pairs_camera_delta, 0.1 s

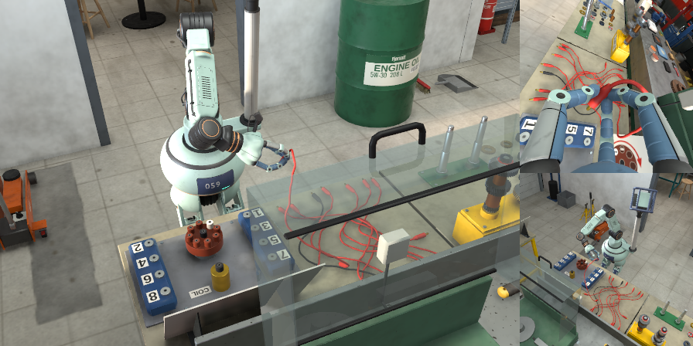R 71 -43 1549, 87 25 42, 21 58 -78, 8, tips 0 -19 146, 7 6 143, -6 5 142. Base. Camera 1280, -3 -80 -60

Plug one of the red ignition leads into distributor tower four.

position x=-54 y=+32 z=+9 rotation rx=+0.5 ry=+0.4 rz=-1.0 grip=+3 thumb thumb_x=+1 thumb_y=+31 thumb_z=-20 index index_x=-12 index_y=-23 index_z=-15 middle middle_x=+1 middle_y=-15 middle_z=-4
